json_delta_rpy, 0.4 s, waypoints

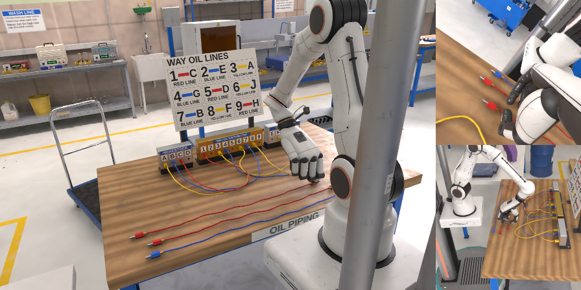R 377 -143 29, 0 -5 -100, -100 8 0, 2, tips 25 50 155, 25 84 157, 9 62 105, -14 57 94, -30 55 84. Base. Camera -306 532 590, 82 -41 -41, -47 -88 -6

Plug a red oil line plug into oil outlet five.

{"arm": {"position": {"x": 0.4, "y": -12.0, "z": -32.9}, "rotation": {"roll": 0.6, "pitch": 0.3, "yaw": -1.2}, "thumb": {"thumb_x": -0.1, "thumb_y": 0.1, "thumb_z": 0.1}, "index": {"index_x": 0.0, "index_y": 0.0, "index_z": -0.2}, "middle": {"middle_x": 0.1, "middle_y": 0.2, "middle_z": 0.2}, "ring": {"ring_x": -0.1, "ring_y": 0.0, "ring_z": -0.2}, "little": {"little_x": 0.2, "little_y": 0.4, "little_z": -0.2}}}
